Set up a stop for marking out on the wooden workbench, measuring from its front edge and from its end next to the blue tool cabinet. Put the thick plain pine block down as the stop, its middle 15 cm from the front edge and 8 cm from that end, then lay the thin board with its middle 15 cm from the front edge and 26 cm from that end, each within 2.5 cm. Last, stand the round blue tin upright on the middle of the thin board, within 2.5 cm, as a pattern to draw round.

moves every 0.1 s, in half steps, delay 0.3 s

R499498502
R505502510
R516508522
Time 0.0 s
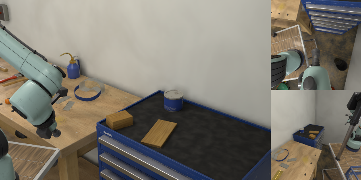C525 R440647476516583554595502470040e366559494

R535516542
R553524562498498499500
R561528575498496496500
R562528581500494493500
R561528579509492489500
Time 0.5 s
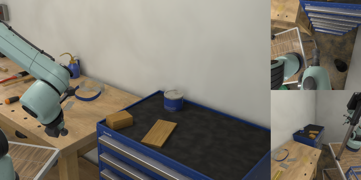C525 R448650485515583554595502470040e370559492

R556526576521490485500
R552526579523486486500
R553528584515482488500
R550530589508482488500
R546530591504480491500
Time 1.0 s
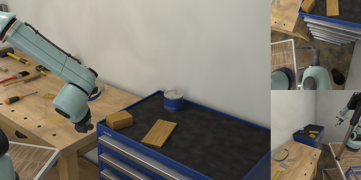C525 R464658507517575564598496479040e389558483

R542530594496480495500
R537530598488480497500
R532530599483480496500
R526532600479480496500
R520532594473480497500
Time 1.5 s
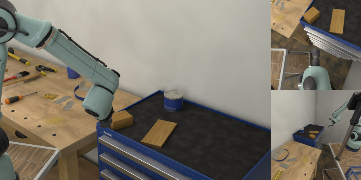C525 R477668532508575566599490499040e412563482

R512528584471482498500
R508526576468484498500
R504524572466484497500
R501524572466484497500
R498524573466484497500
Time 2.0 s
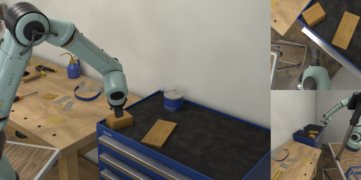C525 R482676557499589545598491520040e425569498

R497528579467486496500
R494532587467486496500
R493534593470488495500
R490534596474492493500
R491526580483496494500
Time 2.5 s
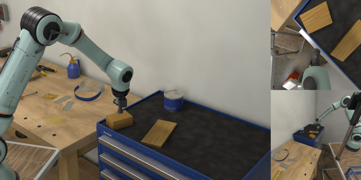C525 R483684579497599514593498536040e428579523

R494518558492498497500
R494510532
R495502511
hold
hold
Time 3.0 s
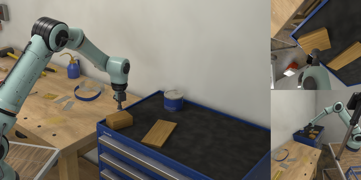C525 R481691598500600500592500540040e428589539

R498498499
hold
hold
R497494498
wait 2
R497502498500500500460
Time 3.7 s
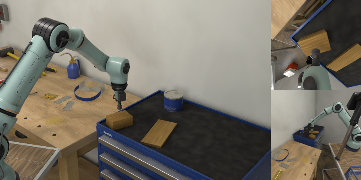C525 R481691598500600500592500540040e428590540

R496514495
R495526492
R494532494e509510504
R496532495e511512505
R497528498e507512507
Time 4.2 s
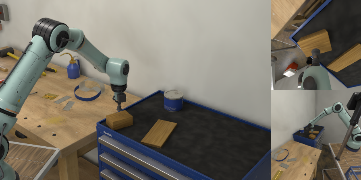C525 R481695598500600500592500540000e429591541

R497520498
R497508498
R497504498
R498496499
R498484499
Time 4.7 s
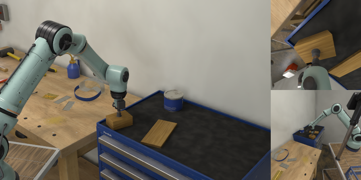C525 R480700597500600500592500540000e430593542

R498464499
R497448501
R497450501
R500460500
R498478499
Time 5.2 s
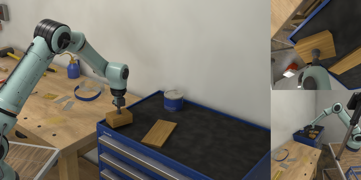C525 R480694597500600500592500540000e429590540

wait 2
R500496500
R497496501
R481496507
R461494516498498499500
R433492526498494499500
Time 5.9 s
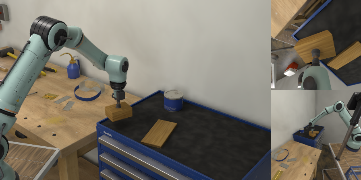C525 R480689597500600500592500540000e427588538

R412490534500490500500
R401488539500488500500
R400490540500486500500
R399496539500484500500
R399502539502484501500e465494511
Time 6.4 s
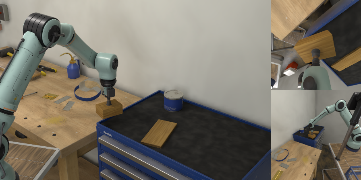C525 R464687603500600500589500545000e417584541

R404520538502484501500e471504519
R412540536500484500500e474516533
R427566529500484500500e482528543
R444584521500486500500e489538547
R465592513500490500500e496546550
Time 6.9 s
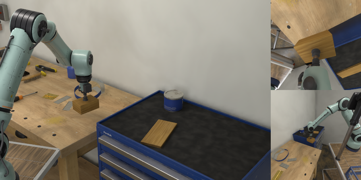C525 R440689613500600500582500557000e409583544

R481592507500494500500e501548546
R492574502e503540535
R496550500
R498530499
R498520499500500500530
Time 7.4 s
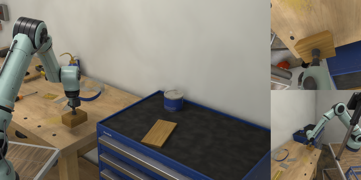C525 R426714619500600499575501566000e407596559

R500510500
hold
hold
R498500499
hold
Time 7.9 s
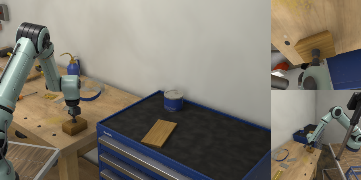C525 R426721619500600500575500566040e407599561

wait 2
R498482499
R500460500503500499500
R515436503508500498500
R536420504516500498500
R562426500524502496500
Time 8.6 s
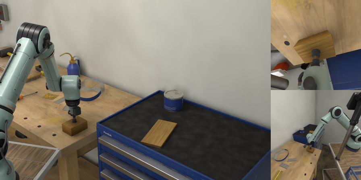C525 R426718619500600500575500566040e406597559

R581442495528502494500
R594462494529504492500
R600474493530504491500
R601484487531504489500
R602490482529506488500
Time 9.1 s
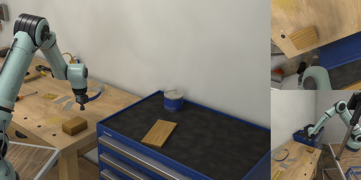C525 R442701619503598519576485563040e412587547

R601492477525506487500
R599494471520506487500
R598496463509506489500
R592496457497506493500e549512472
R588498448484506499500
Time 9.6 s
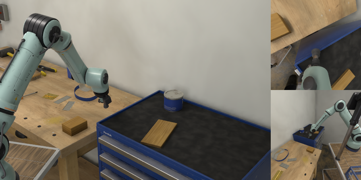C525 R470698615515589543576462553040e425587539

R587498442475506505500
R582500436472506510500
R575502432470506514500
R573504428469506515500
R571502427470504517500
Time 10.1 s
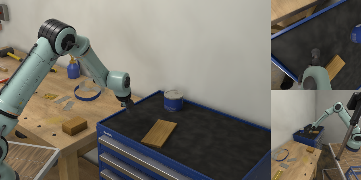C525 R496698601518593532578467552040e439592532

R570502428472504518500
R567502436478502516500
R554502454486500510500
R537498472492500505500
R519496486
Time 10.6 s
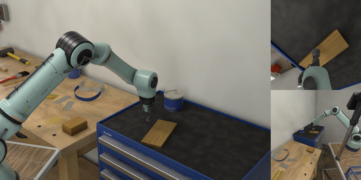C525 R517699582503600505584495554040e453603527

hold
R498498499
R497498501e504500493
hold
hold
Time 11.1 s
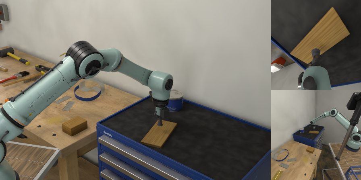C525 R524700576500600500584500554040e457607527

hold
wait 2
R494496501
hold
hold
R498498499
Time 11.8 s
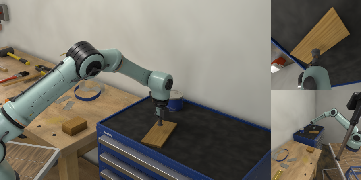C525 R524700576500600500584500554040e457607526

hold
R498506499500500500460
R499520497
R499528497
R497530498
R497528498
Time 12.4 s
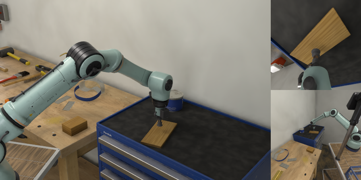C525 R524702576500600500584500554040e458608526

R498524499
R498514499
hold
R498500499
R498490499
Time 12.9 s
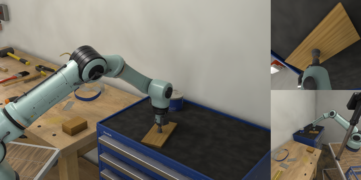C525 R524709576500600500584500554000e459611528

R498472499
R498452499
R498448499
R497456501
R497470501
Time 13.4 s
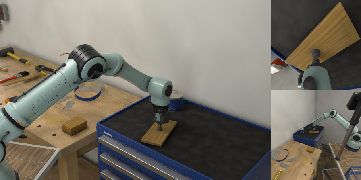C525 R524704576500600500584500555000e458609527

R499486502
R500494500
hold
hold
hold
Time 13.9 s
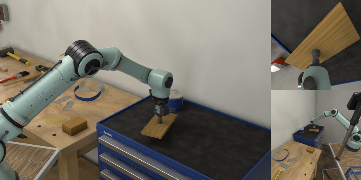C525 R524697576500600500584500554000e456606526

hold
hold
R500498500
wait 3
R480498509
R461498520
R437496535501494498500
R417496544500490500500
R406496549500484500500e461468516
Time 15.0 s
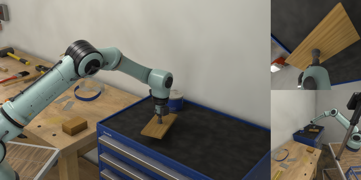C525 R522698578500600500584500554000e454604527

R404496553500478500500e464472515
R403496554500472500500
R403498551500468500500
R403496551500466500500
R403496554500468500500
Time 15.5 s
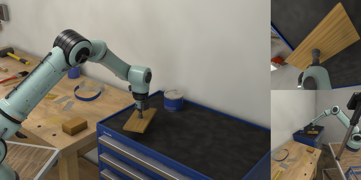C525 R499697590500600500575500566000e444596532

R403496554500468500500
R403498551499466502500
R404496553502468501500e473496520
R404498553502468501500e474498521
R404498553500468500500e471500527
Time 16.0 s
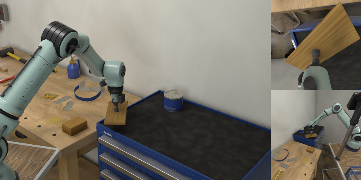C525 R475697604500600500553500585000e435593537

R404500553500468500500e470504528
R404500553500466500500e471506531
R403502551500466500500e469510533
R403506551500468500500e470514535
R404510553500468500500e472520537
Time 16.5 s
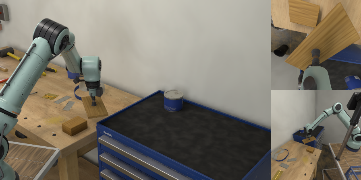C525 R446697620500600500521500598000e425593546

R406514554502468501500
R404518553502468501500
R406524549500472500500
R409532549500478500500
R415542547500484500500
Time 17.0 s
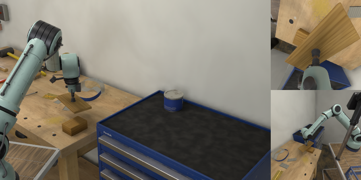C525 R419700634500600500489500599000e417599557

R421556542500490500500
R438572534e474558545
R459580523503498499500
R478570512
R491550503
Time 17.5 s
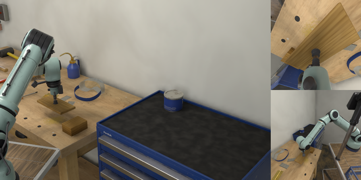C525 R398711646500600499473501596000e408609568

R498534499
R499522497500500500530
R499510497
hold
hold
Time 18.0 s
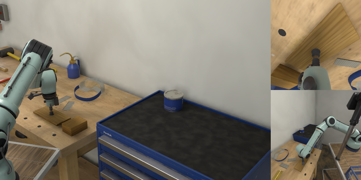C525 R392728649500600500472500596000e404621575

hold
hold
R498480499
R498458499
R498432499
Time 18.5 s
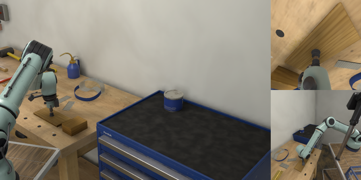C525 R392729649500600500472500596040e404621575

R498410499
R498396499e508448469
R498394499
R499396497
R497402498
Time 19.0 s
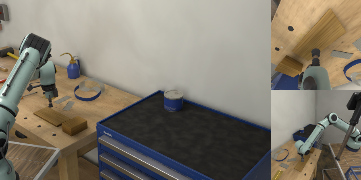C525 R392710650500600500472500596040e405610569

R498422499
R498450499
R498474499
hold
hold
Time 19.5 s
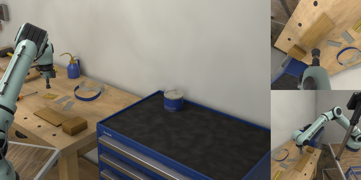C525 R392687649500600500472500596040e404600563

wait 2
R517498499500496500500
R538496503501490498500
R553496506502478494500
R561498506503468492500e534510496
R563498505504464491500
